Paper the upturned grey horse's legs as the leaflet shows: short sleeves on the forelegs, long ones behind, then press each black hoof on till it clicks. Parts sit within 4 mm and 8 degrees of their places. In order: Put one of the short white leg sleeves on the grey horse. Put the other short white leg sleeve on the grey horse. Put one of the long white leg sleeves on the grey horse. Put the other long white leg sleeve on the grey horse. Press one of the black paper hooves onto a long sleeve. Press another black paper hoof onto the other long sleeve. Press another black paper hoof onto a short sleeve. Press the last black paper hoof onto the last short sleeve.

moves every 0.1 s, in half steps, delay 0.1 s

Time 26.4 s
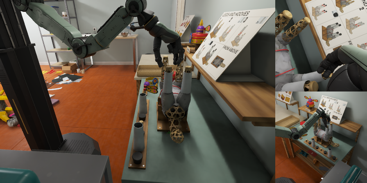C525 R533540416513595471592499539063t519515649i531597650m508598650r486549579e432528448

R423482475499510501500
R408514470499512501500
R412540460499512501500
R424558452499512501500
R444572446499512501500
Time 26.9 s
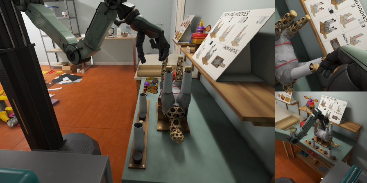C525 R513538409511594469595499531064t519515649i531597650m508598650r486549579e422538445

R461584442499512501500
R472588442499510501500
R479588443497510500500
R482588443497510500500
R482592446497508500500
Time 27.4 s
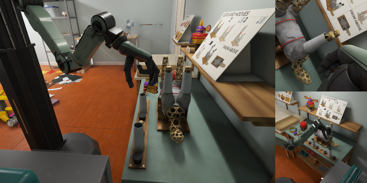C525 R502560393507594467598500521064t519515649i531597650m508598650r486549579e410549444

R485596454496508499500
R487598464
R493586478497504500500
R497570489
R500540497
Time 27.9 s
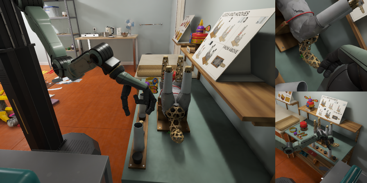C525 R498585381505594465599501514064t519515649i531597650m508598650r486549579e403553445

R499514501
hold
hold
R500520500t500503500i500498500m500498500
R501540499499500499500t500507500i500495500m500494500
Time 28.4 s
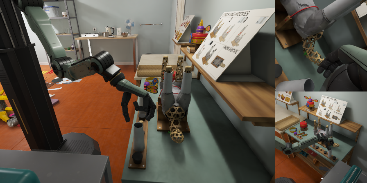C525 R498590381505593464599500514064t519515649i531597650m508598650r486549579e401554446

R500546500t500510500i500491500m500491500
R500538500t500511500i500489500m500489500
R500534500t500511500i500489500m500489500
R500528500t500510500i500494500m500494500
R499516501t500503500i500494500m500494500
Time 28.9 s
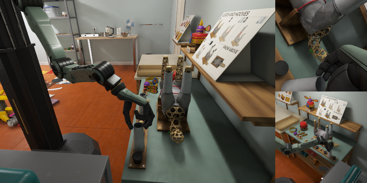C525 R498601381505593464599500514039t519527649i531585650m508585650r486549579e400556447

Rt501501499i500497499m500498499
Rt501505498i499495498m500496498r500500499
R500502500t502511497i499495498m500496498r500500496
Ri499495499
Rr500500497
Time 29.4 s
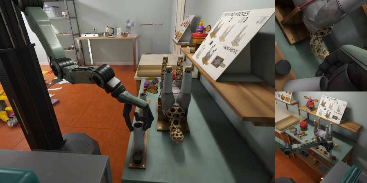C525 R498603381505593464599500514035t519528648i531582650m508582649r486549578e400556447

R500484500r500500497
R500454500r500500497
R501424501i499494499r500501497
R502406507r500501497
R504398517500496500500
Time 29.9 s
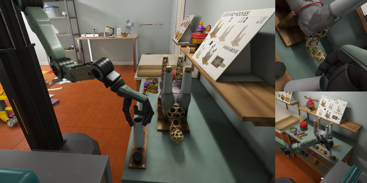C525 R498594381506593464599500514035t519529648i531583650m508582650r486549572e400555447

R507400531500494500500r500501497
R509406546501492501500
R511414562501490501500
R514418570501488501500r500501498
R516424574501488501500
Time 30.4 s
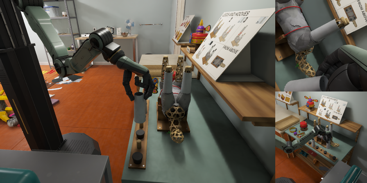C525 R500568391508593464598499520034t519529648i531583650m508582650r486551569e405553447

R516424574501488501500
R516424574501486501500
R514424576500486500500
R513426574500486500500
R514424576501486501500
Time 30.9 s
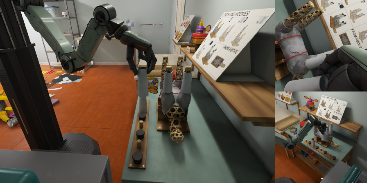C525 R504547412513593465595499532034t519529648i531583650m508582650r486552567e413549450

R514424576501488501500
R516424574501488501500
R516424574501486501500
R519426574501486501500
R526428575500486500500
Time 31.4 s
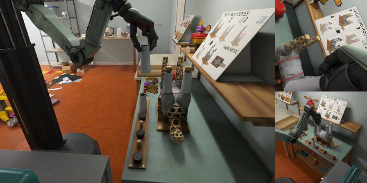C525 R508527432516593467590500544034t519529648i531583650m508582650r486552567e425540454

R541438573500488500500t500509499
R559450568500488500500
R576468559501488501500
R588482549501490499500
R595492541501492499500
